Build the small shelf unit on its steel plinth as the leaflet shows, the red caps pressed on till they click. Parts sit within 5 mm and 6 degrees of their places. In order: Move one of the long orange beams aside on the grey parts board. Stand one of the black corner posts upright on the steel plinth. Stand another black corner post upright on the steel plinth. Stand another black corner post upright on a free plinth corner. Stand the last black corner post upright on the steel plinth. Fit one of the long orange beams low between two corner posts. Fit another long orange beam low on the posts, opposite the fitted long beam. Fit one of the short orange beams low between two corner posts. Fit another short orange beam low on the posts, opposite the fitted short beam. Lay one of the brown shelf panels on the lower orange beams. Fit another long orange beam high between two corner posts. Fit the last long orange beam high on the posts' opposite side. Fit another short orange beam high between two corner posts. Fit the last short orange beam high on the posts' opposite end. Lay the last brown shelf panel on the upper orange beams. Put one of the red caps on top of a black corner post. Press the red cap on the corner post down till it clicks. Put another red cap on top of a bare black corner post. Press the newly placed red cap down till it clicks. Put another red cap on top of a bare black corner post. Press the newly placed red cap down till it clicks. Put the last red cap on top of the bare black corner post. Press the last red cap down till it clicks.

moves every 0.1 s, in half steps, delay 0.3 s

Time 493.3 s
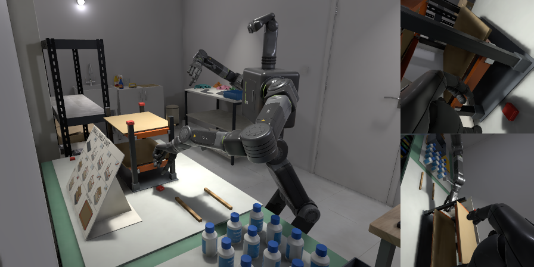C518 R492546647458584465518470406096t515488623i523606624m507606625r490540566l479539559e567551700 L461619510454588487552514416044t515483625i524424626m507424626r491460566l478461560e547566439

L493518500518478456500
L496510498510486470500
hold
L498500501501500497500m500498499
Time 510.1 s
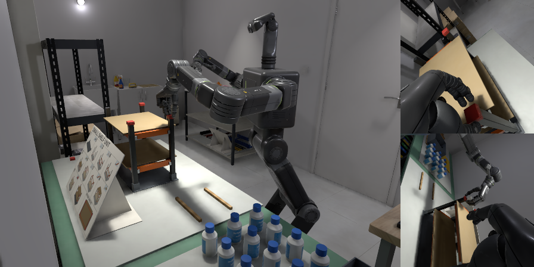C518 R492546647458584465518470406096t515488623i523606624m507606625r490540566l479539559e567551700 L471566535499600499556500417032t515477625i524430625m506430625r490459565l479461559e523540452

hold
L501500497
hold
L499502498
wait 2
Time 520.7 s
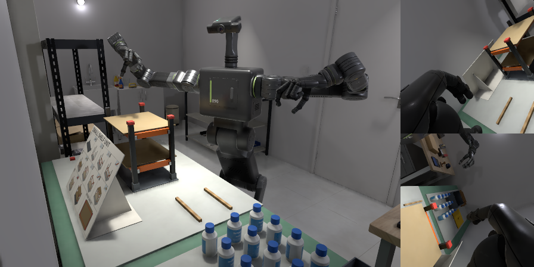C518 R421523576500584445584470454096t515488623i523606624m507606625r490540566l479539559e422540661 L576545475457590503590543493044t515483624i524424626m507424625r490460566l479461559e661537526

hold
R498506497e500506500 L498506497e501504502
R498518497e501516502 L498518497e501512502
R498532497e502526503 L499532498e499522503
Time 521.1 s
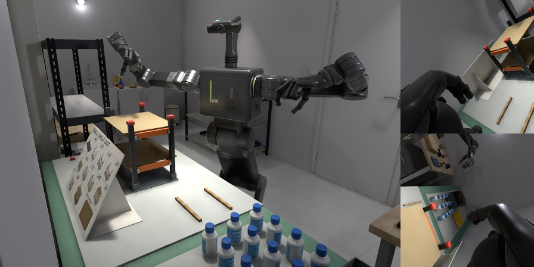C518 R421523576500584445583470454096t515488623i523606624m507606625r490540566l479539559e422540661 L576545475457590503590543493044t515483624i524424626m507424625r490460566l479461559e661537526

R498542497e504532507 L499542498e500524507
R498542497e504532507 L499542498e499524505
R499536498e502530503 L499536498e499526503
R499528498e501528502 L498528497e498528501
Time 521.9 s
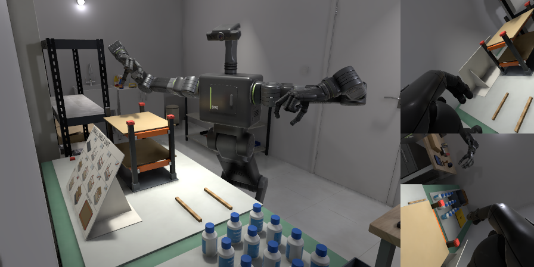C518 R421534576500584445584470454096t515488623i523606624m507606625r490540566l479539559e423549662 L576557475457590503590543493044t515483624i524424626m507424625r490460566l479461559e662545527

R499532498e500532500 L499532498e498532501
R498534497502500499500e500532500 L499534498502500499500e498532501
R498534497e500532500 L499534498e498532501
R498534497e501532502 L498536497e498532501
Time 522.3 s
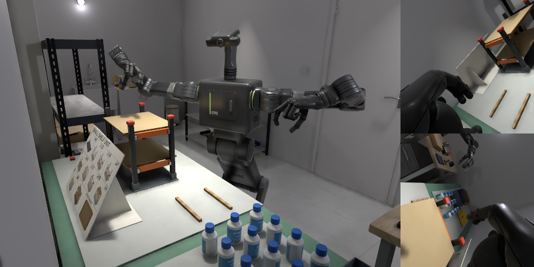C518 R420540576500584445583470454096t515488623i523606624m507606625r490540566l479539559e423556662 L576562474457590503590543493044t515483624i524424626m507424625r490460566l479461559e661551527

R498532497e501532502 L498532497e499532503
R499530498e500532500 L499530498e498530504
R499536498e503536501 L499536498e498534504
R499544498e504540502 L499544498e498542504
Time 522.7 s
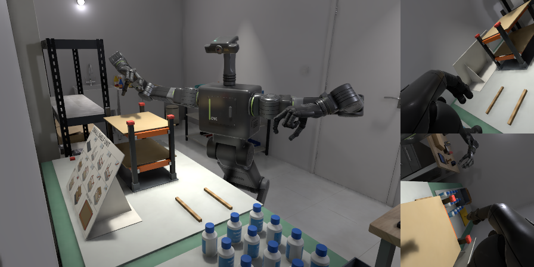C518 R420548576500584446583470454096t515488623i523606624m507606625r490540566l479539559e423562662 L576570474457590503590543493044t515483624i524424626m507424625r490460566l479461559e661557527

R499546498e505542504 L499546498e497546502
R499542498e505538504 L499542498e498544504
R499538498e505534504 L499538498e498542504
R500532500e507530503 L500532500e497542502
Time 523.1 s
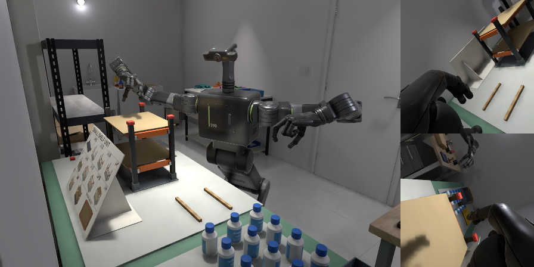C518 R420556576500584446583470453096t515488623i523606624m507606625r490540566l479539559e424569663 L576578474457590504590543493044t515483624i524424626m507424625r490460566l479461559e660564528

R500520500e505524501 L500520500e497538502
R500508500498500501500e505508504 L500508500498500501500e497520502
Re506498506 Le501510502
L500498500
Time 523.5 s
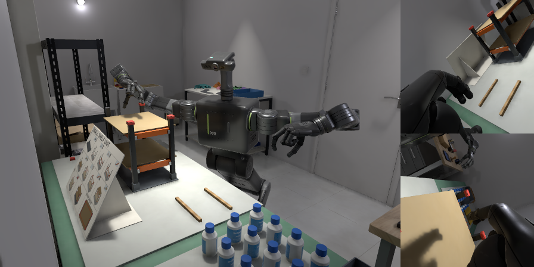C518 R421564576500584446583470454096t515488623i523606624m507606625r490540566l479539559e425576663 L576586474457590503590543493044t515483624i524424626m507424625r490460566l479461559e660573528

hold
hold
hold
R492492495480500494500t500510501i500495501m500494500
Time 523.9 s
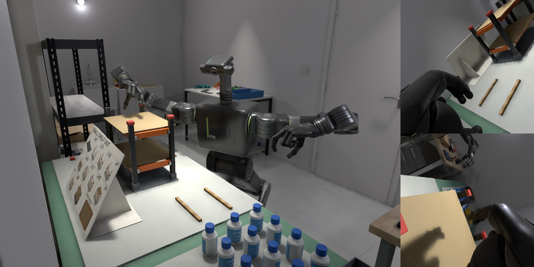C518 R421564576499583445584470454096t515488623i523606624m507606625r490540566l479539559e425577664 L576587475456590502590544493044t515483624i524424626m507424625r490460566l479461559e660576529

R486482497460502487500t500516501i500489501m500488500
R473470498449508484500t500515501i500488501m500488500
R462462490449512484500t500513500i500489500m500488500
R450454486450516486500t500507500i500489500m500488500
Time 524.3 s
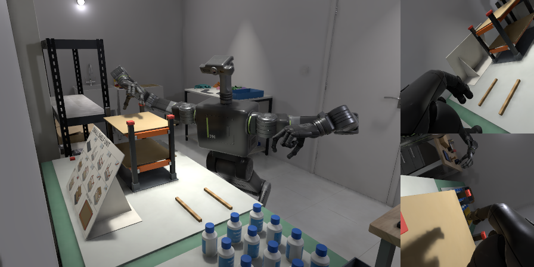C518 R420564576501581441583467456096t515490623i523604625m507605625r490540566l479539559e427577665 L576587474457590503590543493044t515483624i524424626m507424625r490460566l479461559e660576528

R438452486451520485500t500507500i500489500m500489500
R426460493454526486500t500507500i500499500m500498500
R418472503457530484500t501522498i500494500m500493499r500500498l500501498
R410488514460534484500t501500500i501500500m500499500r500500501l500501500
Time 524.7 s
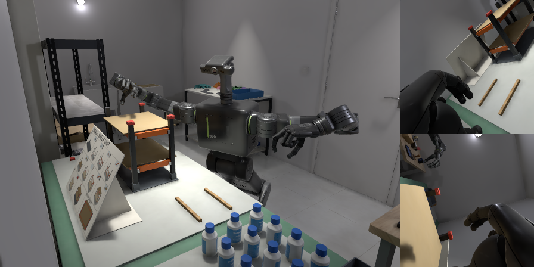C518 R414555574503555416575444466066t515508624i523589626m507589625r490540566l479539559e433578671 L577587475457590503590543493044t515483624i524424626m507424625r490460566l479461559e660576528

R406502522464538482500t501511499i500490499m500491499r500500499l500500499e519526516
R402516524468540482500t499490501i500499500m500501501r500500501l500500501e518532515
R402524527473542479500e517530513
R403534528478544478500e516528511
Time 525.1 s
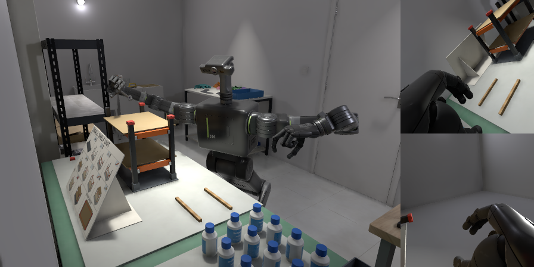C518 R397548574489527404562427472044t516522624i523582626m507581625r490540565l479539558e435582674 L576587475457590503590543493044t515483624i524424626m507424625r490460566l479461559e660576528

R404542530482546478500i500502500m500501500e515530510
R407550528488546477500e514530508
R410556529493546474500e510534505
R415562525497544472500
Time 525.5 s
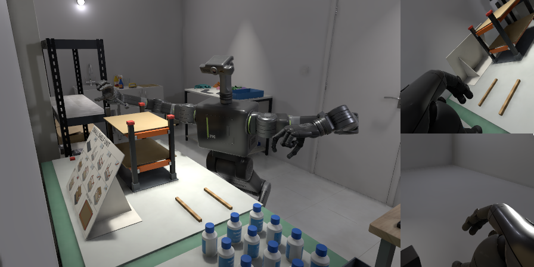C518 R376552580464512407542414473052t515513625i523580626m507581626r490540566l478539559e438588676 L576587475457590503590543493044t515483624i524424626m507424625r490460566l479461559e660576528

R418564526501544471500
R421570524505542469500
R425574522508540467500
R427576518513538464500
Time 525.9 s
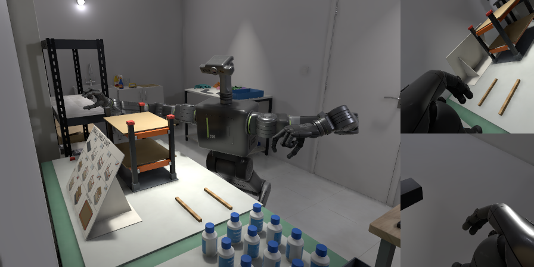C518 R357564587439515422517406469054t514512625i523582626m507581625r490540566l478539559e440594677 L576587475457590503590543493044t515483624i524424626m507424625r490460566l479461559e660576528

R429576514517536462500
R435576511518534461500
R441576510520530460500
R448572506521526457500
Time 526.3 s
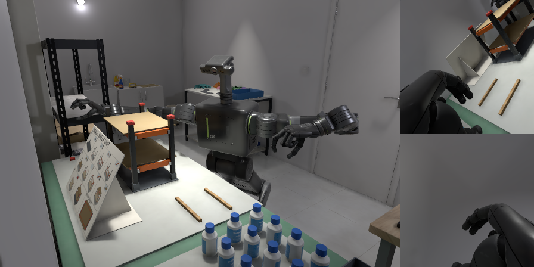C518 R340580593426535443485408464054t514512625i523582626m507581625r490540566l478539559e439599675 L576587475457590503590543493044t515483624i524424626m507424625r490460566l479461559e660576528

R453572503524522455500
R468574501523518453500
R481578500525516452500
R492572498522512452500
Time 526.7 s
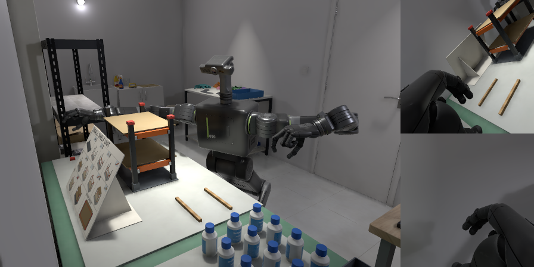C518 R328597596430562465452423459054t514512625i523582626m507581625r490540566l478539559e433595671 L576587475457590503590543493044t515483624i524424626m507424625r490460566l479461559e660576528

R497566495521508450500
R498558492520504448500
R498550492520500448500
R495540491516496449500
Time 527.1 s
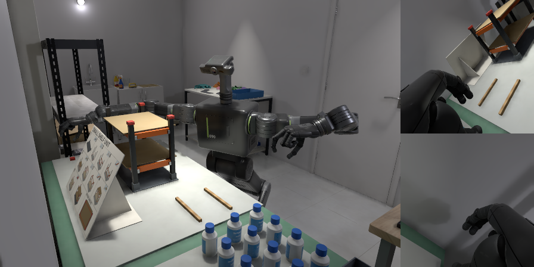C518 R324612598448584482428446455054t514512625i523582626m507581625r490540566l478539559e426586665 L576587475457590503590543493044t515483624i524424626m507424625r490460566l479461559e660576528

R496534493512494451500
R498518492506496468500
R500506496
hold
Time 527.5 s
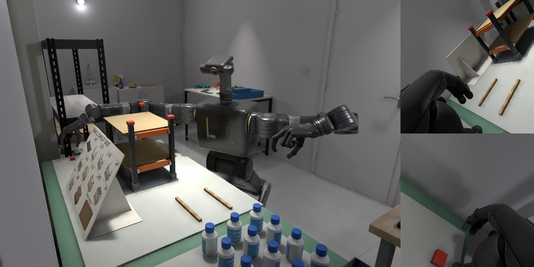C518 R325625597486599496414486451054t514512625i523582626m507581625r490540566l478539559e417584653 L576587475457590503590543493044t515483624i524424626m507424625r490460566l479461559e660576529

hold
hold
hold
R503498501
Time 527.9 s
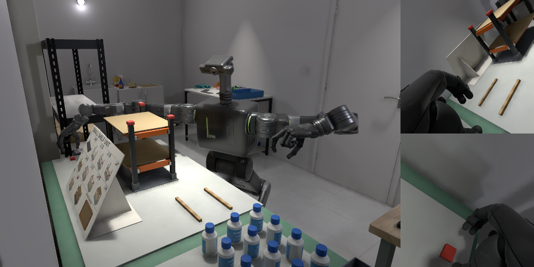C518 R325628596500600499414500449054t514512625i523582626m507581625r490540566l478539559e414583647 L576587475457590503590543493044t515483624i524424626m507424625r490460566l479461559e660576529

hold
hold
hold
R499498498
hold
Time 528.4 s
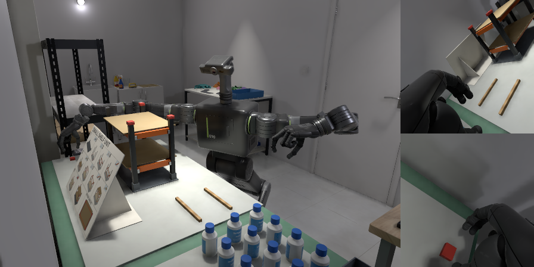C518 R325628597500600499414500449054t514512625i523582626m507581625r490540566l478539559e414583647 L576587475457590503590543493044t515483624i524424626m507424625r490460566l479461559e660576529

R499518498502500499500t501505500i500495500m500495500
R501552497
R501570497503498501500t500505500i500495500m500495500
R501560497t500504500i500494500m500495500
R501538497t500504500i500494500m500495500
R501522497t500504500i500494500m500495500
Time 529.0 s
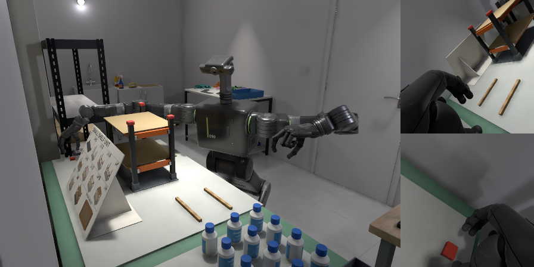C518 R325630597500600499414500449049t515515625i523579626m507579625r490540566l478539559e414584647 L576587475457590503590543493044t515483624i524424626m507424625r490460566l479461559e660576529

R501512497t500505500i500494500m500495500
Rt500505500i500494500m500495500
Rt500506500i500494500m500495500
Rt500506500i500494500m500495500
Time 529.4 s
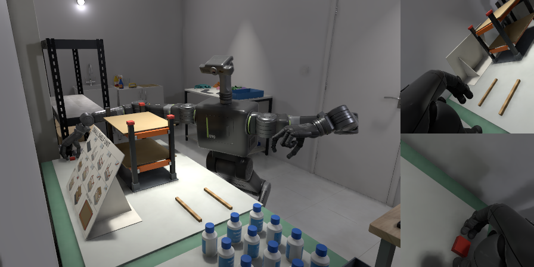C518 R325642597500600500414500449036t515520625i523571626m506572625r490540566l478539559e413585646 L576587475457590503590543493044t515483624i524424626m507424625r490460566l479461559e660576529

Rt500507500i500494500m500495500
Rt500507500i500494500m500494500
Rt500502499i500499499m500497499
Rt500508498i500496499
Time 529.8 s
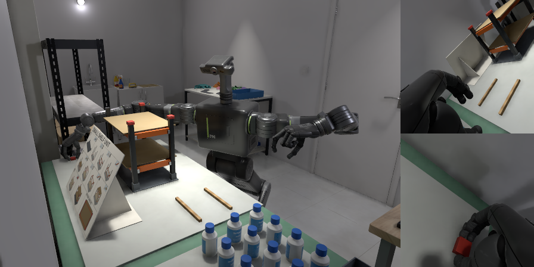C518 R326642597500600500414500449025t515524625i524564626m506566626r490540566l478539559e413585646 L576587475457590503590543493044t515483624i524424626m507424625r490460566l479461559e660576529

Rt501513497i499495498m500497498r500500497l501500498
Rt501515496i499494498m499496498
Ri499494498m499495498r500500497l501501497
Ri499493498r500500497
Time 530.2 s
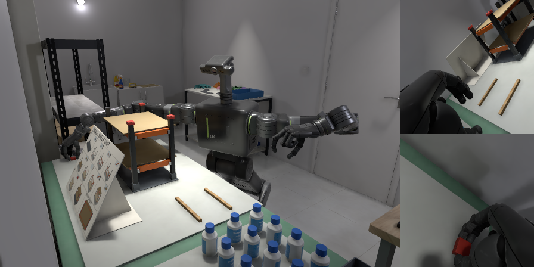C518 R325642597500600500414500449023t515524625i524562626m507563625r490540566l478539559e413585646 L576587475457590503590543493044t515483624i524424626m507424625r490460566l479461559e660576529

Rl500500498
Rr500500497l500500498
R500494500
R500484500r500501497l500501498
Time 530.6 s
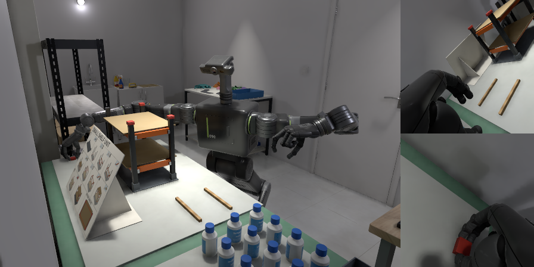C518 R325642597500600500414500449021t515526625i524562626m506563625r490540562l479540556e413585646 L576587475457590503590543493044t515483624i524424626m507424625r490460566l479461559e660576529

R499466498
R501456497498500501500r500501498l500501498
R503464501489500504500
R506478506478498511500r500501498l500501498
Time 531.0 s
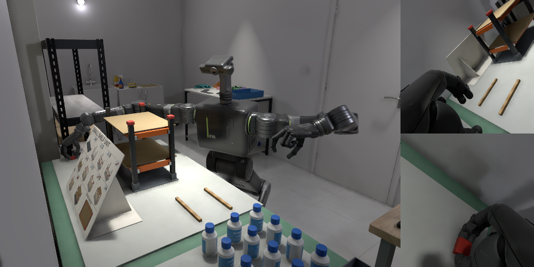C518 R325640597500600500414500449021t515526624i524562626m506563625r490541559l478541553e414585647 L576587475457590503590543493044t515483624i524424626m507424625r490460566l479461559e660576529

R513478513465498516500
R523466519459498520500e550508580
R539444526453498523500t502513497r499502499e567516588 Le499500498
R553424529452498522500
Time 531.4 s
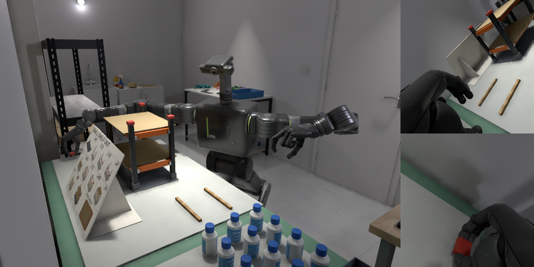C518 R326634597495599490415490448021t515526624i524562626m506563625r490542557l478542551e416584650 L576587475457590503590543493044t515483624i524424626m507424625r490460566l479461559e660576529

R560410529459500518500
R562408526468502512500
R563402516475504508500
R561402508481504504500
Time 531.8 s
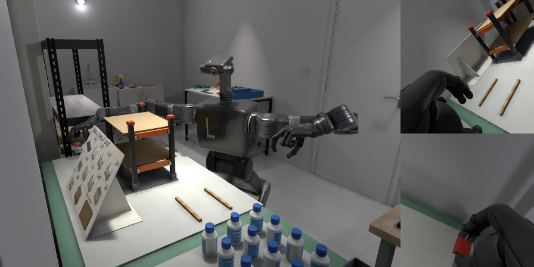C518 R333621602481590460419462455021t515526624i524562626m506563625r490543556l478542551e428586667 L576587475457590503590543493044t515483624i524424626m507424625r490460566l479461559e660576528

R562400498489506502500
R562400491496506498500
R561402482501506495500e522468513
R559404474507506491500e505466501
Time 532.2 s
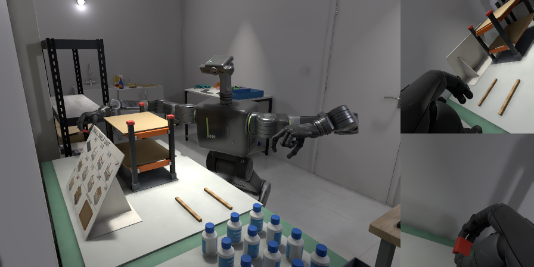C518 R346602605474581447420451465021t515526624i524562626m506563625r490543556l478542551e441587678 L576587475457590503590543493044t515483624i524424626m507424625r490460566l479461559e660576528

R558408460513508487500e488464491
R558410449520506486500
R557418440525504483500
R558426437531502481500
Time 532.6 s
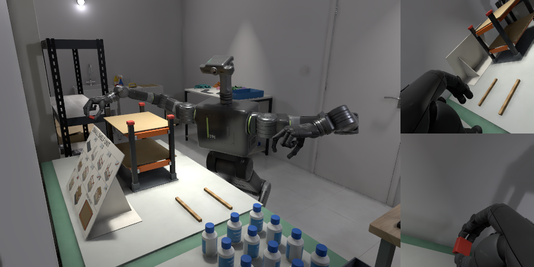C518 R359582601475583450417455468021t515526624i524562626m506563625r490543556l478542551e447580682 L576587475457590503590543493044t515483624i524424626m507424625r490460566l479461559e660576528

R550446447529500482500
R537466461525496487500e423508427
R531476470522494489500e415536409
R528480474522494489500e399560372
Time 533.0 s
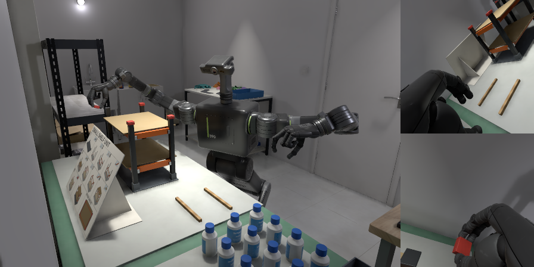C518 R371566591483593467411471464021t515526624i524562626m506563625r490543556l478542551e436573673 L576587475457590503590543493044t515483624i524424626m507424625r490460566l479461559e660576528

R527484475519494489500e407554357
R523490477518492491500e445520400
R522492482517492494500e480484456 Le499496503
R521494488517492494500e498468492 Le499494503
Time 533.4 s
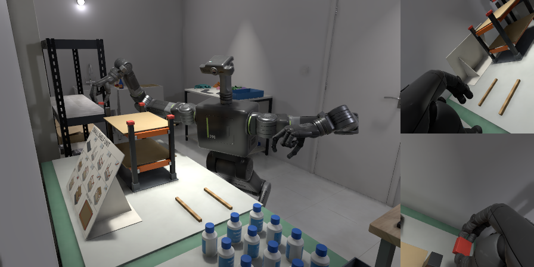C518 R378562585491598481411484458021t515526624i524562626m506563625r490543556l478542551e418579655 L576587475457590503590543493044t515483624i524424626m507424625r490460566l479461559e660576528

R521496492517490494500e502466499 Le498498501
R518496491516488495500e505468501
R514506492511490496500e504482507 Le499508494
R513516494507492496500t500513497i498492497m500495498
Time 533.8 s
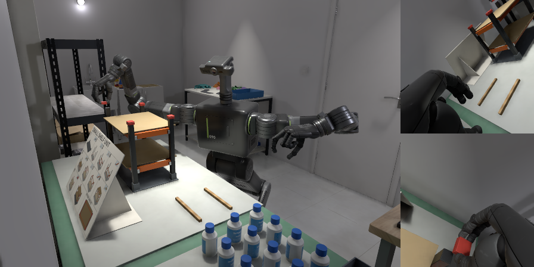C518 R382561583497600492413494452021t515526624i524562626m506563625r490543556l478542551e412579642 L576587475457590503590543493044t515483624i524424626m507424625r490460566l479461559e660576529

R511520496503494498500
hold
R502502499
hold
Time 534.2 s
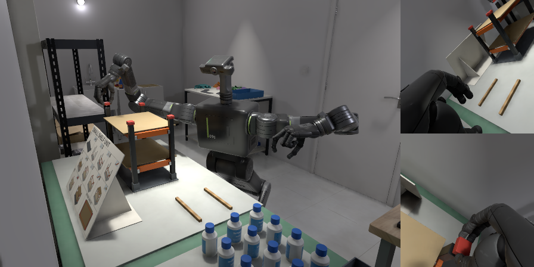C518 R385562582500600499416499446021t515526624i524562626m506563625r490543556l478542551e412575643 L576587475457590503590544493044t515483624i524424626m507424625r490460566l479461559e660576528

hold
R499500494507502500500e500486493
R497500490513506499500e502472492
R497500488518508499500t502513497e505458492
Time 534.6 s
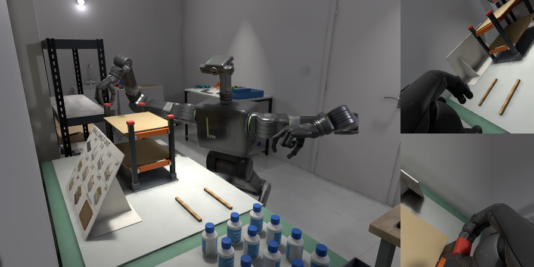C518 R386563582500600499417500445021t514526624i523561625m506563625r490543556l478542551e413576644 L576587475457590503590543493044t515483624i524424626m507424625r490460566l479461559e660576529

R498500489520508498500e508454498
R499500491520508498500e509452495
R498500492518508499500e508456493
R499506494513506499500e504476495
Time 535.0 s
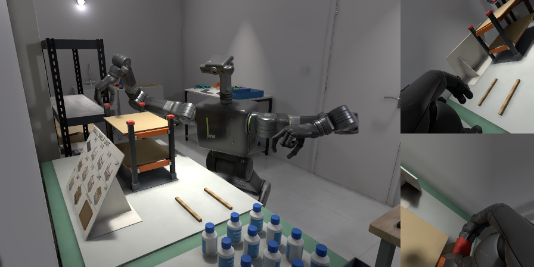C518 R386564581501600509415505448021t514526624i523562625m506563625r490543556l478542551e413571643 L576587475457590503590543493044t515483624i524424626m507424625r490460566l479461559e660576529

R498510497
R498510501
R499506505
hold
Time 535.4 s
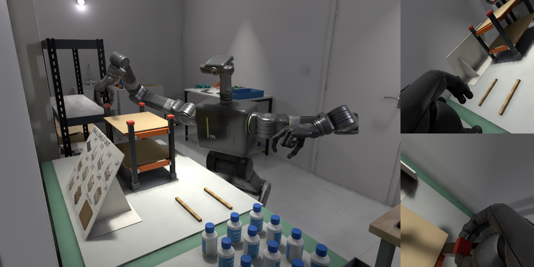C518 R386564580503598519412512453021t514526624i523562625m506563625r490543556l478542551e414563642 L576587475457590503590543493044t515483624i524424626m507424625r490460566l479461559e660576529

R499500503
R501500502494500501500
R502502503483500503500
R500504504477500504500
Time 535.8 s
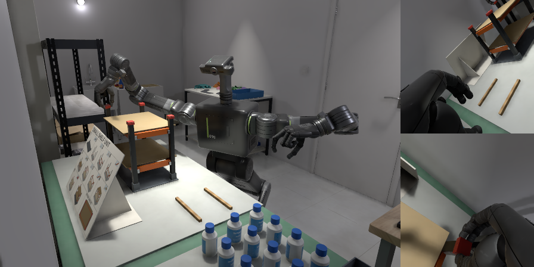C518 R386565581503598519412512453021t514526624i523562625m506563625r490543556l478542551e414564643 L576587475457590503590543493044t515483624i524424626m507424625r490460566l479461559e660576528

R500506507473500505500
R500506504479500503500
hold
hold
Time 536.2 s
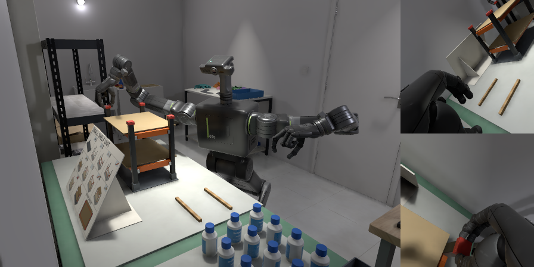C518 R386566581500600508412504452021t514526624i523562625m506563625r490543556l478542551e415568646 L576587475457590503590543493044t515483624i524424626m507424625r490460566l479461559e660576528

hold
hold
hold
R497500499
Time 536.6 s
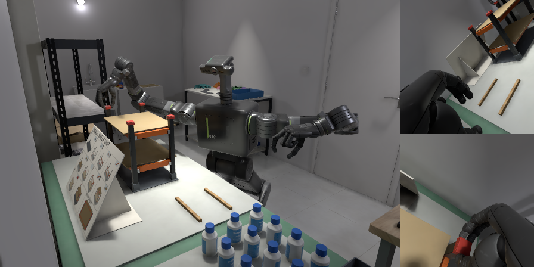C518 R387567582499600501412500452021t514526624i523562625m506563625r490543556l478542551e415573648 L576587475457590503590543493044t515483624i524424626m507424625r490460566l479461559e660576529

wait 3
R499500498t501508499i500495499m500496499
R499502498t500502500i500499500m500499500
Rt500499500i500501500m500501500
Rt500499500i499502500m500502500
Rt500498500i500502500m500502500
Rt500498500i500503500m500503500
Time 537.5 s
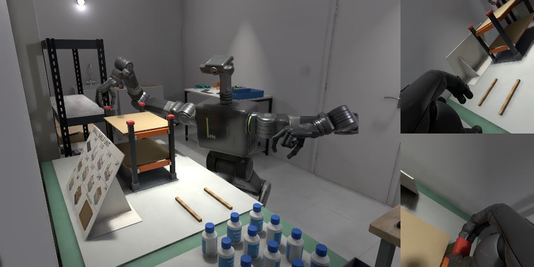C518 R386567582499600501412500452023t514525625i524562626m506564626r490543556l478542551e415573648 L576587475457590503590543493044t515483624i524424626m507424625r490460566l479461559e660576529

Rt500496500i500506500m500505500r500499502l500499501
Rt501499500r501496504l501498505
Rt501501500i500504500r500499505l500499503
Rr500499503l501498506
R499496498r500501504
